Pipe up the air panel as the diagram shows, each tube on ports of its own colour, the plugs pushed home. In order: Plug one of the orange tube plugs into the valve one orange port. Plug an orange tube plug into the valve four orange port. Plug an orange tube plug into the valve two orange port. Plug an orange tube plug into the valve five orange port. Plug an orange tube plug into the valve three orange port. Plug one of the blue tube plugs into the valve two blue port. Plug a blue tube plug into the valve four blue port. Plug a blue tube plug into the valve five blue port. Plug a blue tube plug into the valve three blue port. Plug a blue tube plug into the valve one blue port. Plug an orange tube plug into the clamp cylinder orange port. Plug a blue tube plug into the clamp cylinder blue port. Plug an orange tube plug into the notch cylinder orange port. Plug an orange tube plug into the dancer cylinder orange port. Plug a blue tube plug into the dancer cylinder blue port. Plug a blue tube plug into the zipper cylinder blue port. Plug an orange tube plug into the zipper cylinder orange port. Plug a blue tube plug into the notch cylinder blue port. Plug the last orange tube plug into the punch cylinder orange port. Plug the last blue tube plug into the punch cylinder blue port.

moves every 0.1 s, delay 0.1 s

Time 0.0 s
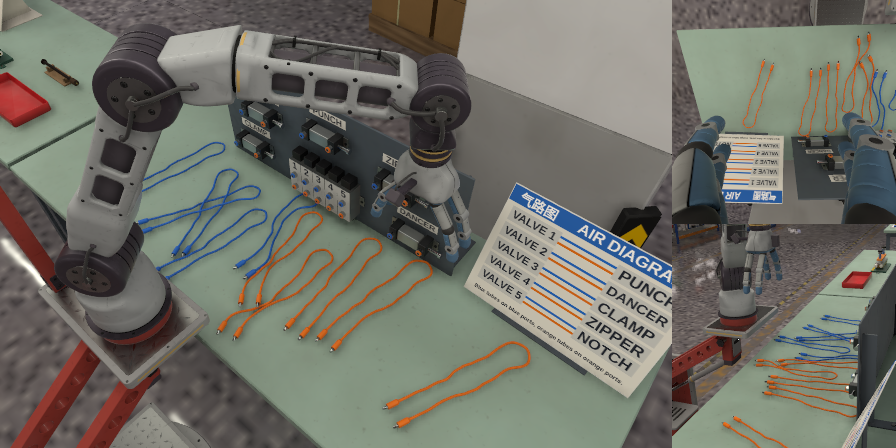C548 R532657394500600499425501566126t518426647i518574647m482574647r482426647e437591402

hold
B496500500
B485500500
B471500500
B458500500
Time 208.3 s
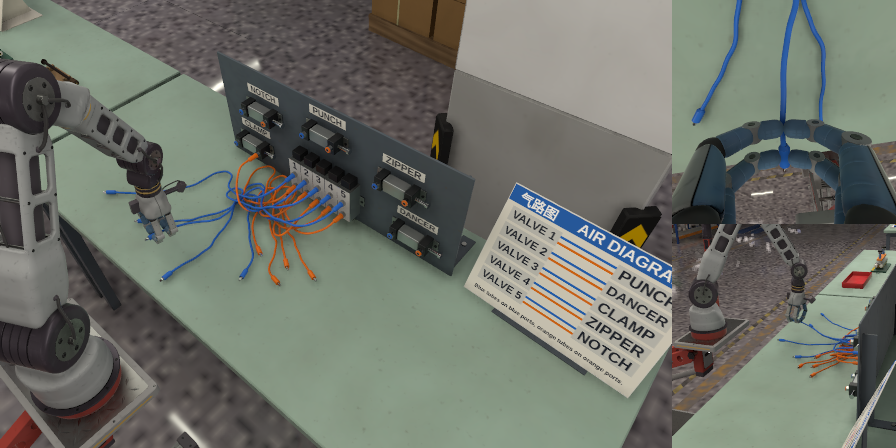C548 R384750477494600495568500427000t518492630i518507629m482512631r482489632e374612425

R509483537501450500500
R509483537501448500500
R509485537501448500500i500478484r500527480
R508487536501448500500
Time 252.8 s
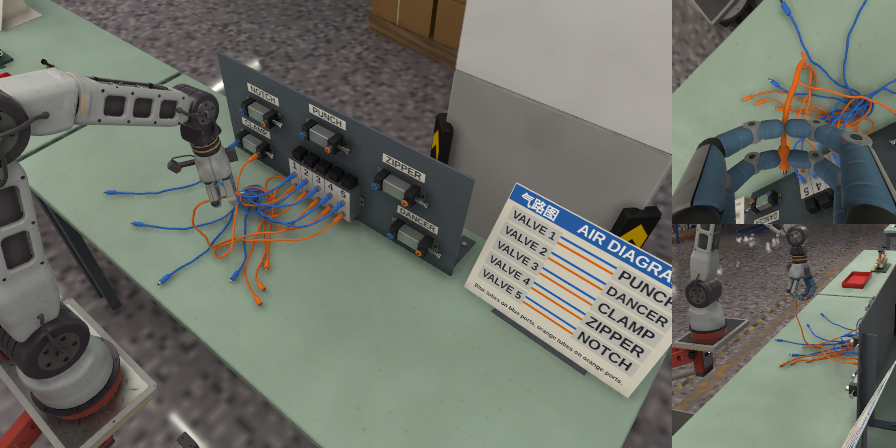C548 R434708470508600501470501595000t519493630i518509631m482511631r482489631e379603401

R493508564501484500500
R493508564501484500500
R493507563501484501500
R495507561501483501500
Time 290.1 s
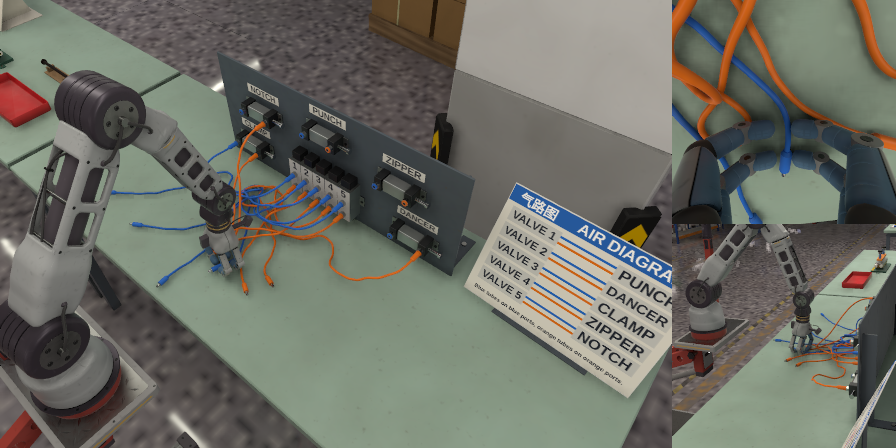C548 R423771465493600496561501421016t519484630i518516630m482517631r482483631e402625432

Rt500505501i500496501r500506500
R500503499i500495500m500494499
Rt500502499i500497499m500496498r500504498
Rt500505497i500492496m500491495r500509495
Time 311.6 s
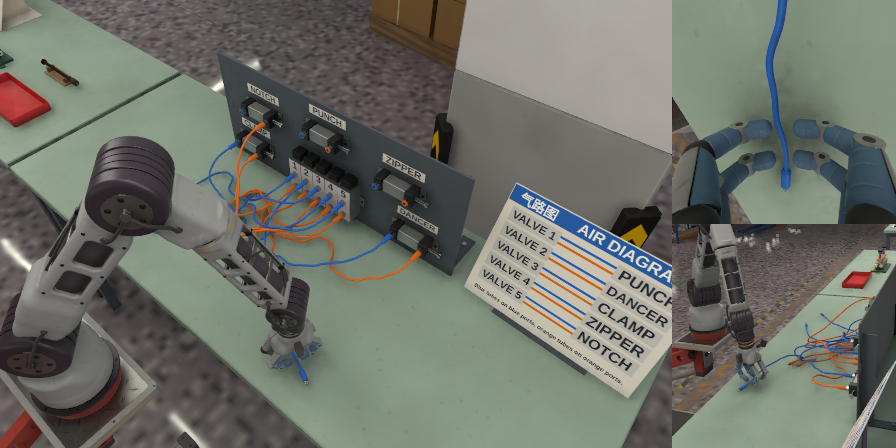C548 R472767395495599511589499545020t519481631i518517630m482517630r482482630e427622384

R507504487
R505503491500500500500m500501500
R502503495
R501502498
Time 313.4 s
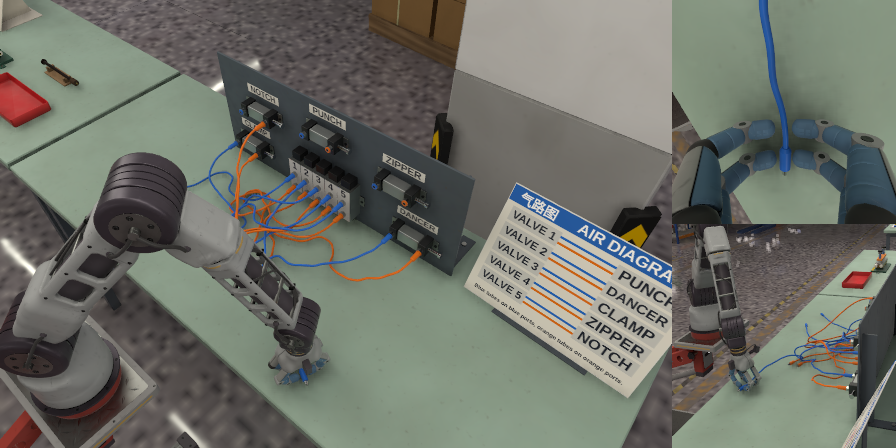C548 R475769388494599513589500545013t519486630i518514631m482515631r482485631e431625379

Rt500503500
Rt500499499i500499499m500498499r500501499
Rt500501498i500495497m500495496r500505496
Rt500502497i500492495m500491494r500508494
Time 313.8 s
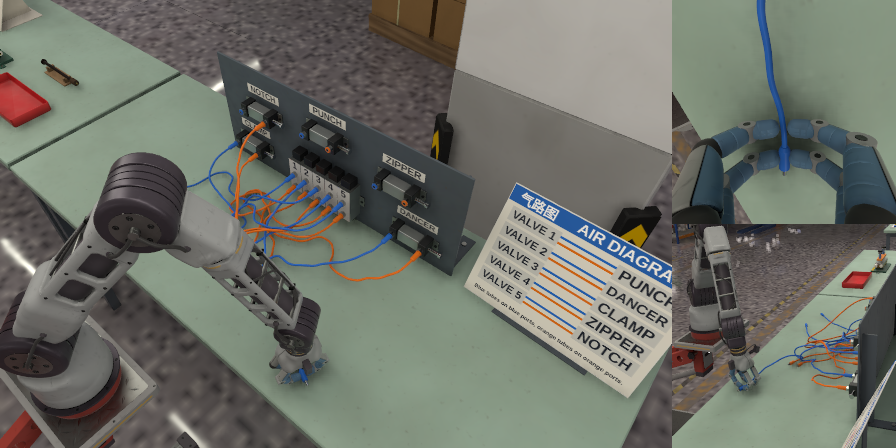C548 R475769388494599513589500545007t519488630i518512630m482513631r482488631e431625379

Rt500506497i500489494m500488493r500512493
Rt500508496i500489493m500486492r500515492
Rt500507497i500490495
Rm500486493
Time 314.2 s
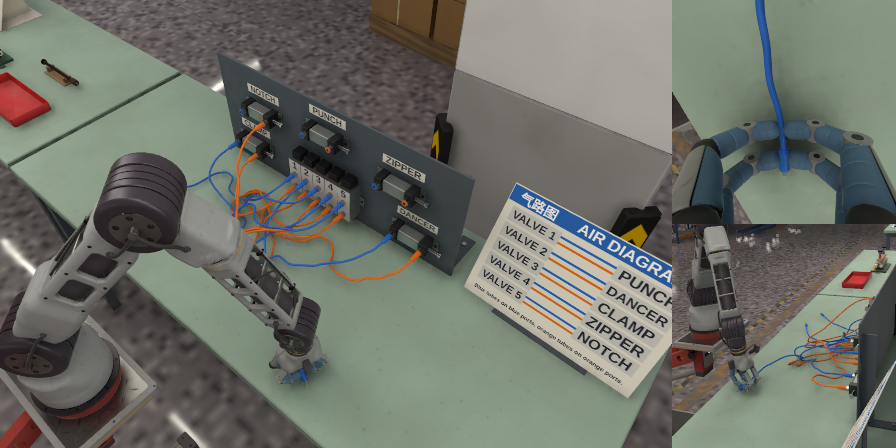C548 R475769388494599513589500545002t519490628i518508628m482511630r482488630e431625379

R500498500t500507497i500489494m500485492r500515492
R500495500
R500485500i500488494r500516492
R500477500t500507496m500485491
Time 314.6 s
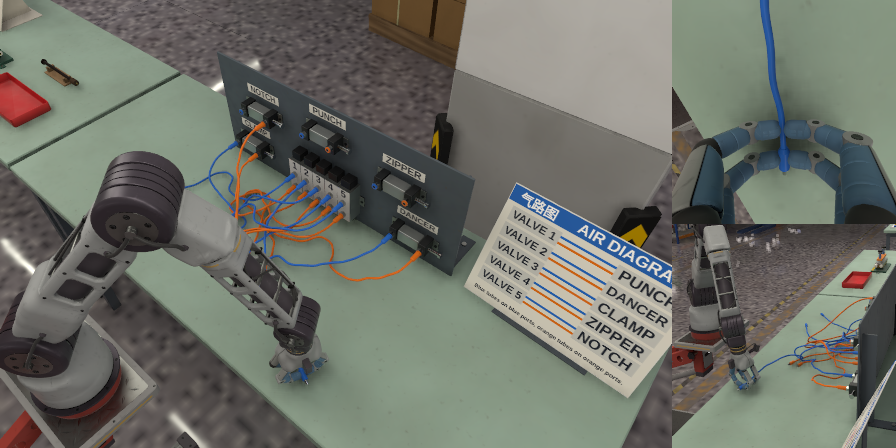C548 R475766388494599513589500545002t519490629i518508629m482511630r482488630e429624379

R500478500i500488493m500484491r500516491
R500486500t500508496r500516491
R500493500i500488493
hold
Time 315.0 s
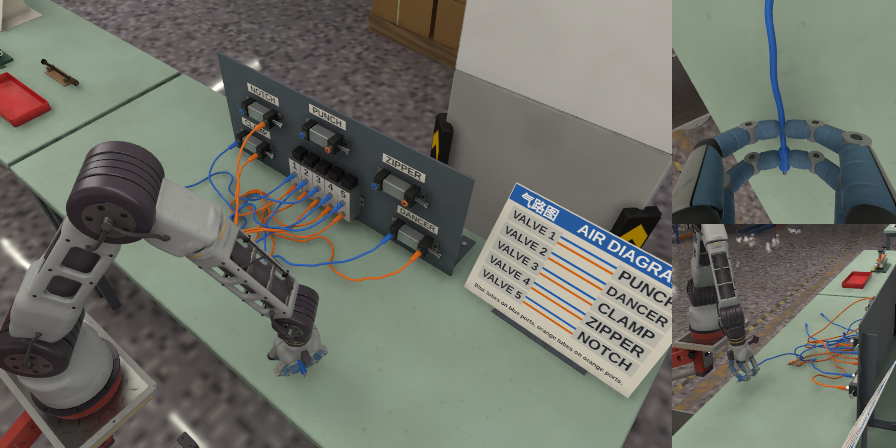C548 R475759388494599513589499545001t519490629i518508629m482511631r482489631e425620379

Rr500517490
Ri500487492
R501500501t500510494i500484490m500481488r500519488
R501499502500499500500t500513491i500479485m500476483r500524483
R501497504500497500500t500514491m500475483r500525483
R504490511499491500500t500514490i500479485m500475482r500526482
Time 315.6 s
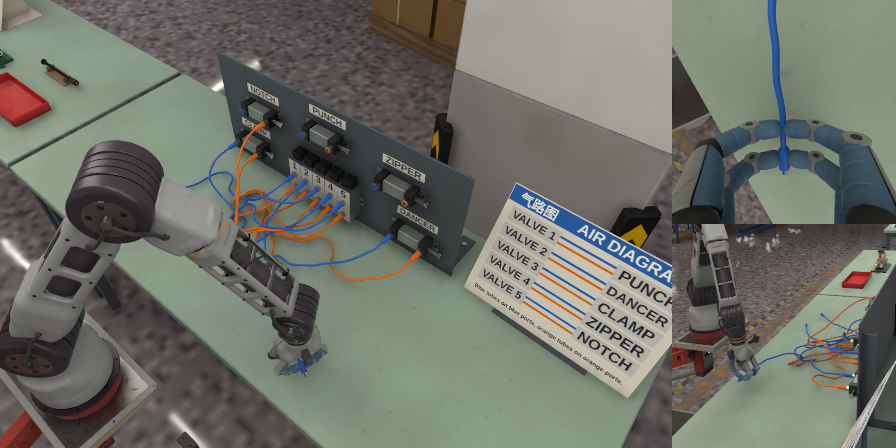C548 R475759389494599513589500546000t519491629i518507629m482511631r482488631e424620379

R508483520499484499500
R511476531498477499500
R513470538498471498500
R514466542498467498500
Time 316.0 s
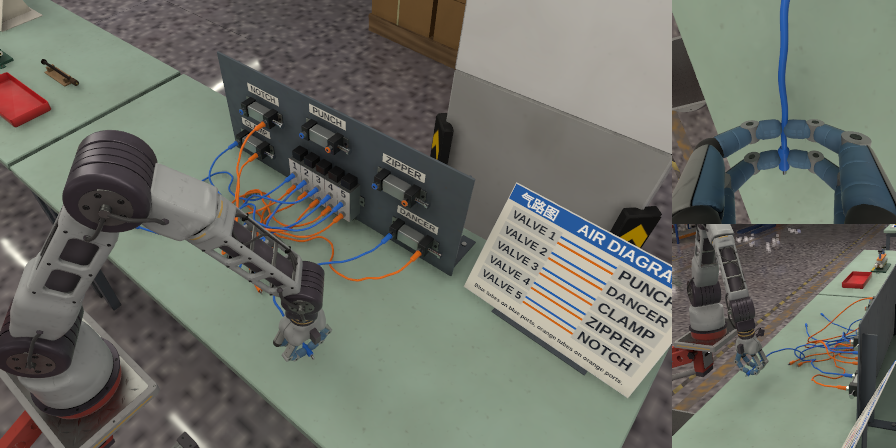C548 R478752397493599509577500564000t519491629i518507629m482511631r482488631e422618384

R515465543498465498500
R516465544499463497500i500478485
R515464545500461496500
R515463546500459496500
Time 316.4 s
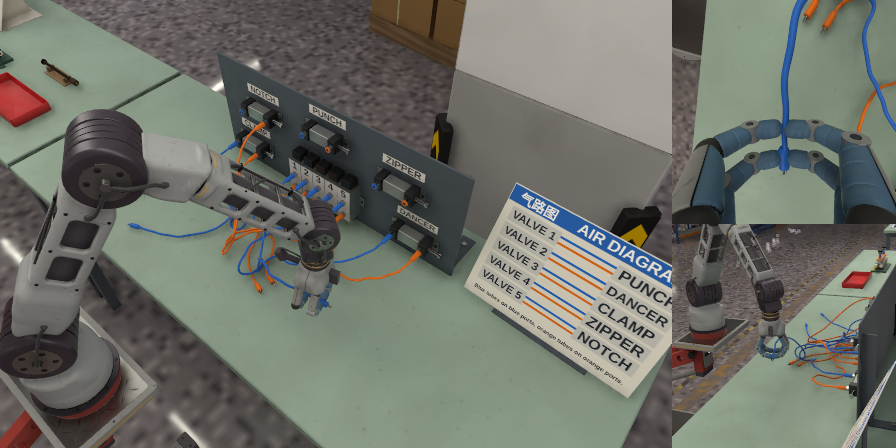C548 R485737415493600502534500594000t519491629i518508629m482511631r482488631e417617393

R516463546500457496500
R517465545501457496500
R517468545502459496500
R519475544502464497500
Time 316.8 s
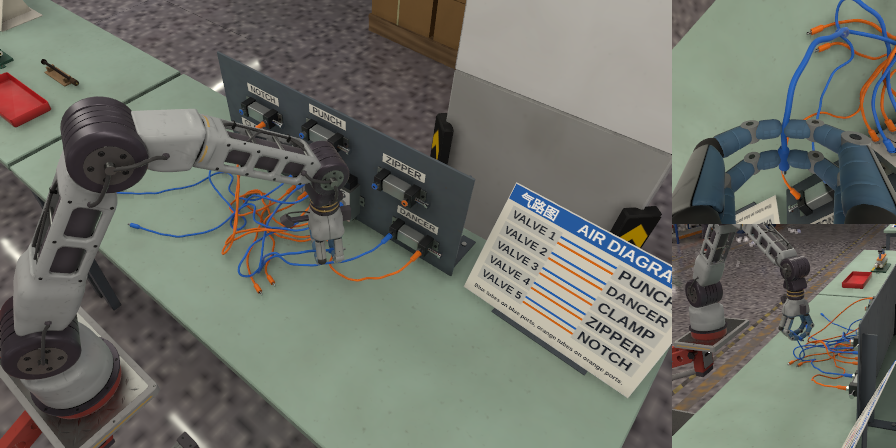C548 R492721435499600499470501596000t519491629i518507629m482511631r482488631e415617401

R521483542502470497500
R522494538502478498500
R522501533502485499500
R520507527501491499500
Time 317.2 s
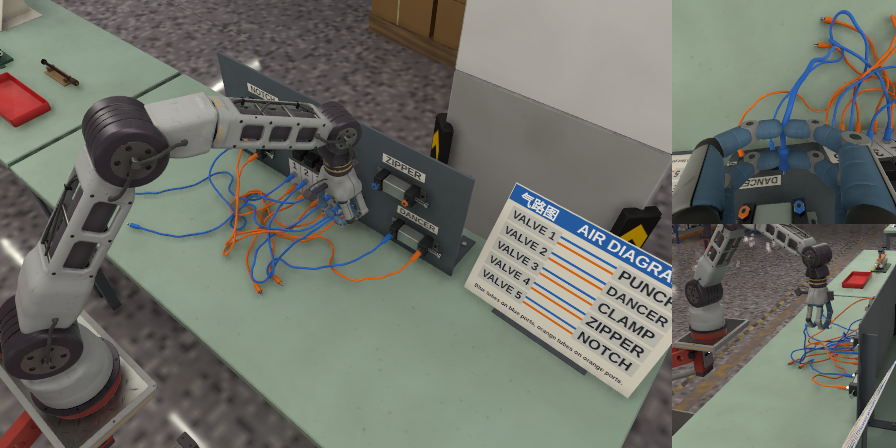C548 R503713455503600502429501571000t519491629i518507629m482511631r482488631e423626411

R517508521501495499500
R513506514
R508503509
R504501505
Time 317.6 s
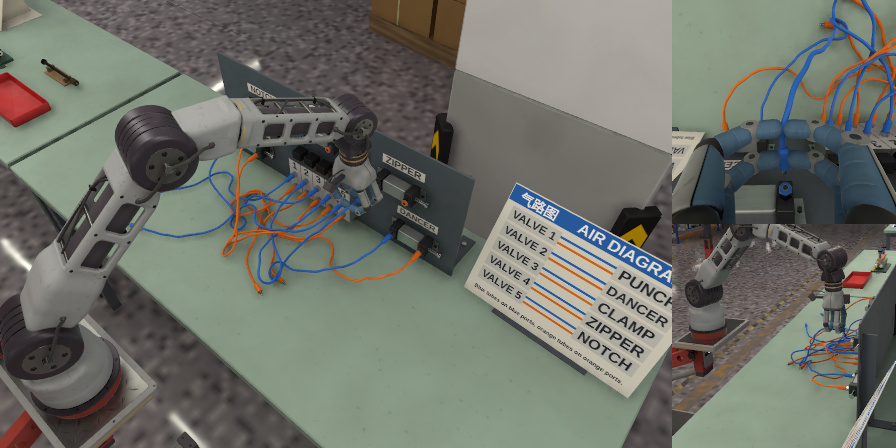C548 R509716463504600503425501566000t519491629i518507629m482511631r482488631e427631415

hold
hold
hold
hold
hold
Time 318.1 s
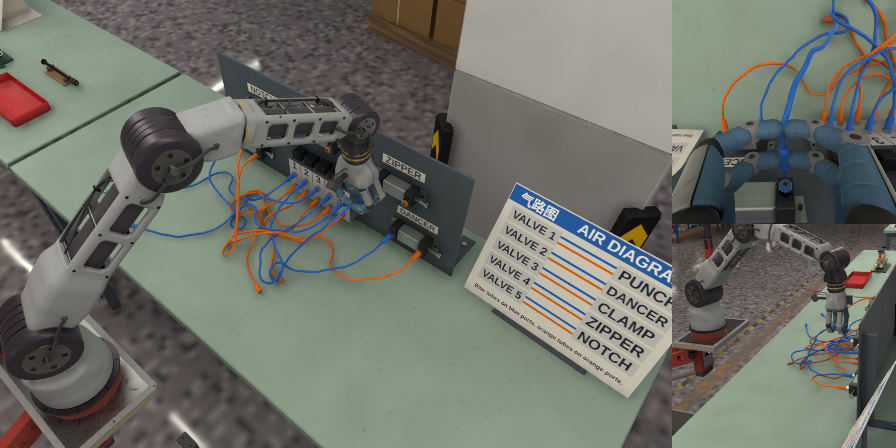C548 R510716464504600504425501566000t519491629i518507629m482511631r482488631e428633416

hold
R501499502499499501500
R503499504
R505500506499500501500
R506500507499500501500
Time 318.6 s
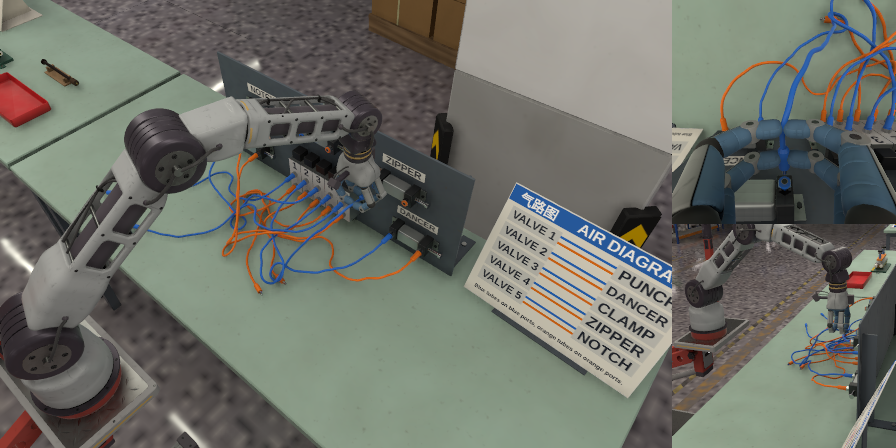C548 R511716466503600503424500565000t519491629i518507630m482511631r482488631e429634417

R506501508499500501500
R506500507
R506500506
R505499506
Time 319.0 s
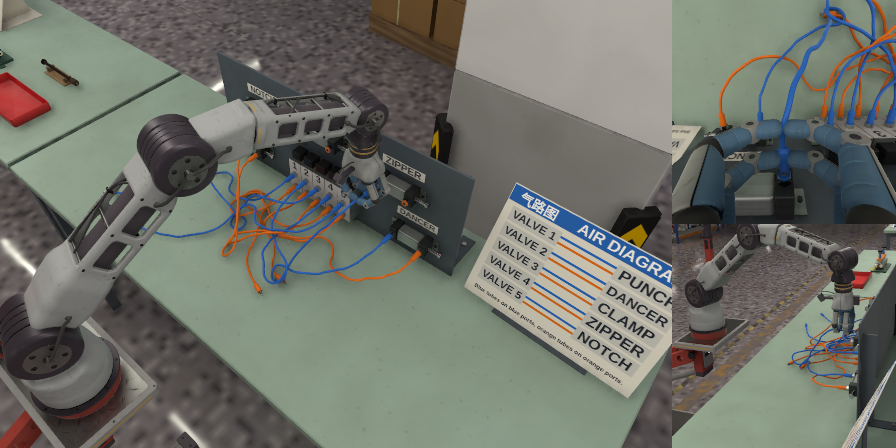C548 R514716468502600501424500565000t519491629i518507630m482510631r482489631e432639419

R506500507m500475482
R506499507
R506499507
R505499505
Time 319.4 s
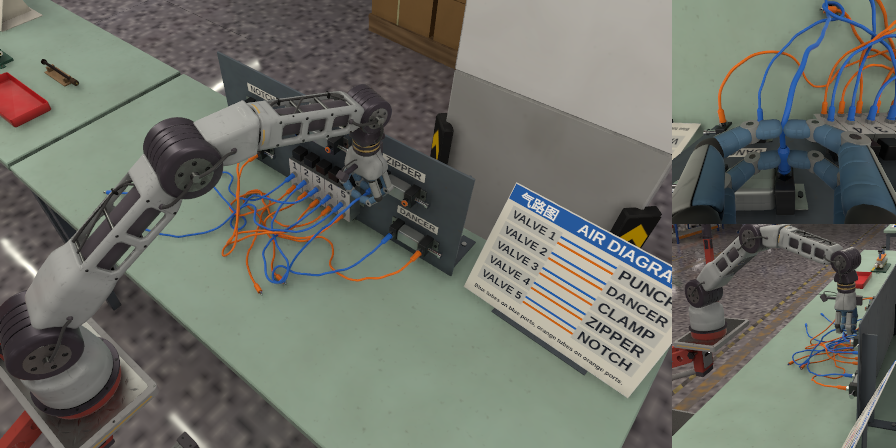C548 R515716470501600501424500565000t519491629i518507630m482510631r482489631e434642421

hold
R504499505
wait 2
R502499502
R500499500
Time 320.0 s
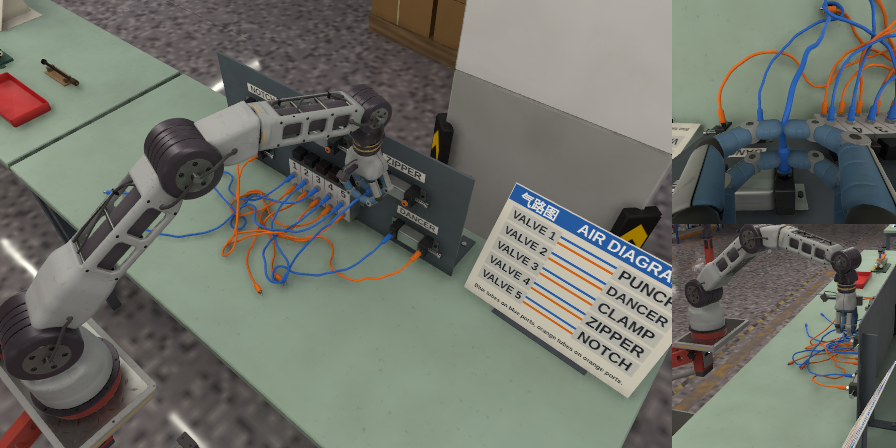C548 R515716470501600501424500566000t519491629i518507630m482510631r482489631e434642421

R499499499
R499499499
Ri500478484
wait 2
Rt499512492i500480486m500477484r500524484
Rt499505496i500491493m500487491r500514491
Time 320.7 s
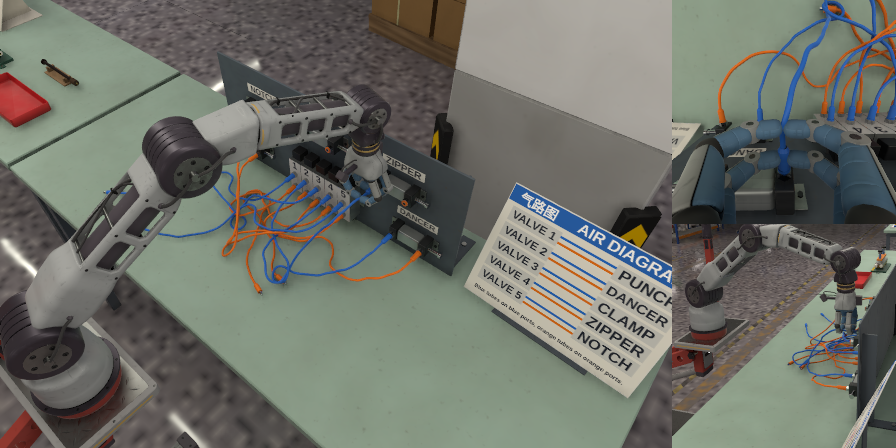C548 R515716470502600502424500566000t519491629i518507630m482510631r482489631e433641420

R500500500t500497500i500503500m500500498r500501498
Rt500493501i500508501m500505499r500496499
R500500500t500493502i500509501m500505500
Rt500495501m500505500r500496500
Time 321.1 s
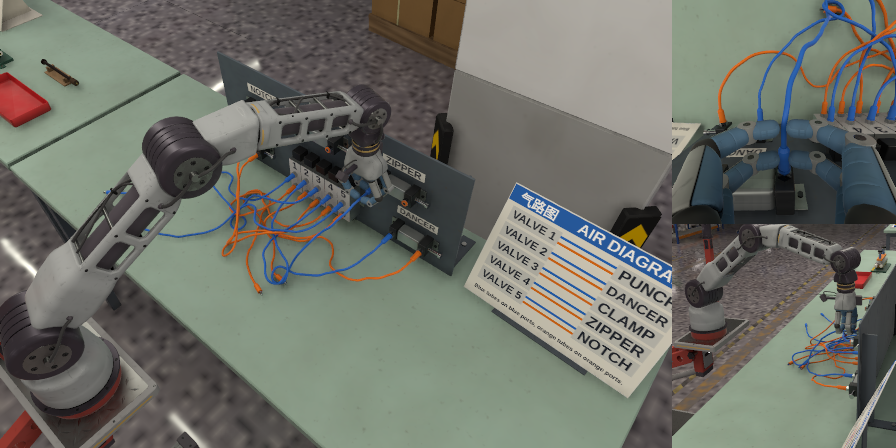C548 R515716470502600502424500565012t518486630i518513630m482514630r482486630e433641420

Rt500499500i500502500m500502500r500498500
hold
Rr500501500
Rm500499500
R500499500
hold
R499496499
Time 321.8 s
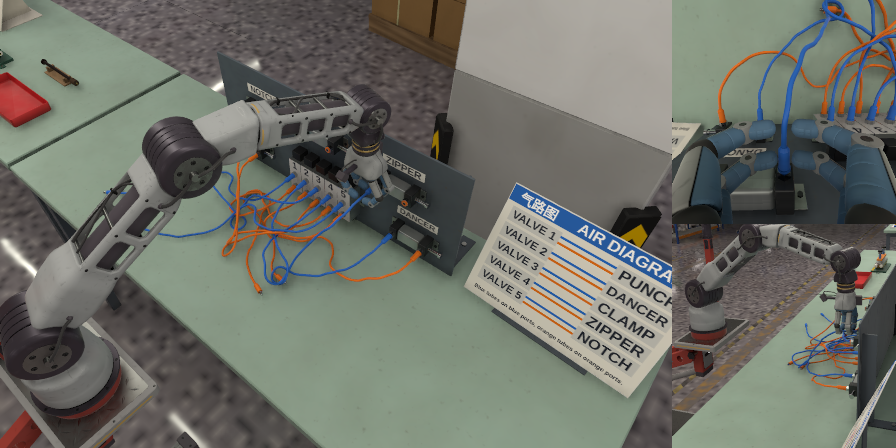C548 R515716470502600502424500565015t518485630i518516630m482515630r482485630e433641420

R497493497500501500500
R493488492500503500500
R487485485500506500500
R480482478500509500500
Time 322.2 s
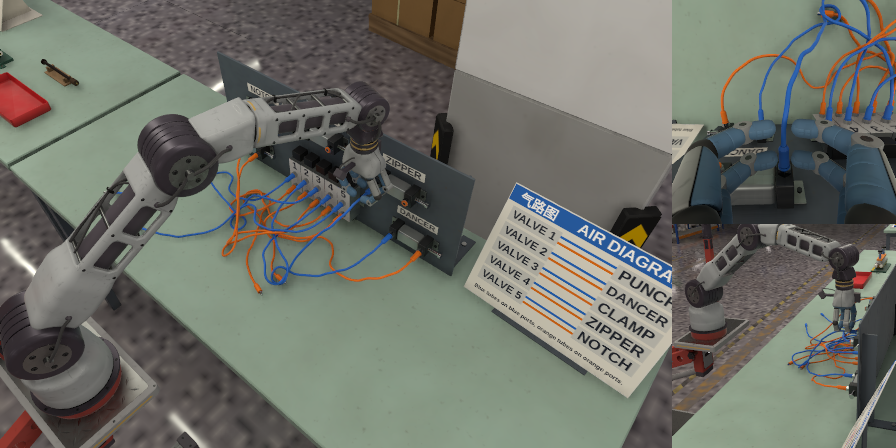C548 R513712467502600502426500568015t518485630i518516630m482515630r482485630e430635417

R473481474500513500500
R464484476500518500500
R455488482500523499500
R447493489500527499500
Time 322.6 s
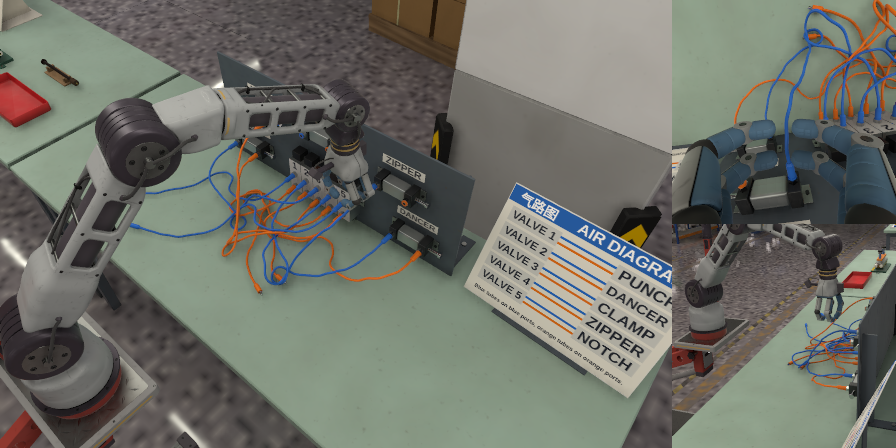C548 R502705458503600502440500580015t518485630i518516630m482515630r482485630e420623411

R441497494501531499500
R441503497500533499500
R445510498500533500500
R454523498500532500500
